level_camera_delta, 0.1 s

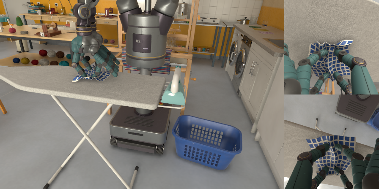R -315 431 1218, 0 100 0, 100 0 8, 19, tips 0 -23 232, 37 165 206, 0 24 235, -37 158 212. L -309 431 1077, -1 100 0, -100 -1 -3, 24, tips 0 25 233, 37 -164 207, 0 -28 235, -37 -164 206. Camera 1340, 1 46 89, 100 -3 0

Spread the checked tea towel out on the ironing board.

R502503500500500500490t500506500i500500500m500494500r500507494 L503504501500500499484t500494499i500499500m500501499r500500500
